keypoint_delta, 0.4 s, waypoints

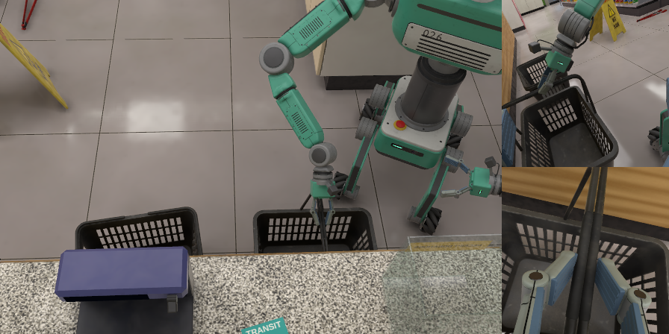R 261 1481 757, 3 67 -74, -100 -1 -4, 19. L 610 1316 832, -94 15 30, 31 5 95, 116. Base. Camera 1888, 2 84 54, 100 -2 0

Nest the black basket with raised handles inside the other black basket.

R480358509490497499524497499 L500500501500499499500499499 B500500500
